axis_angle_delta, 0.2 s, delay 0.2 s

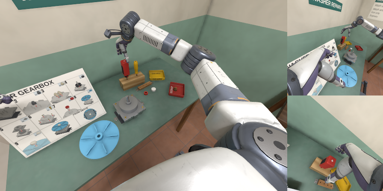R 726 -218 264, 0 0 -100, 100 8 0, 96, tips 15 -12 123, 21 106 124, 4 106 125, -13 106 122, -28 104 102. L 478 279 328, -32 -66 -68, -87 49 -7, 96, tips 15 12 123, 21 -106 124, 4 -106 125, -13 -107 122, -28 -104 102. Base. Head -28 48. Camera 119 -37 600, 59 -31 -74, -47 -88 0

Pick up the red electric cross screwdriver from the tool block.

right position: 1.1 0.2 -1.7; gripper: 7.4; thumb: 0.0 1.4 0.1; index: 0.0 -1.6 0.1; middle: 0.0 -1.3 0.0; ring: 0.0 -1.3 0.0; little: 0.0 -0.8 0.4
left position: 0.0 0.0 0.0; thumb: 0.0 0.0 0.0
base: 0.0 0.0 0.0
head: 0.1 0.0
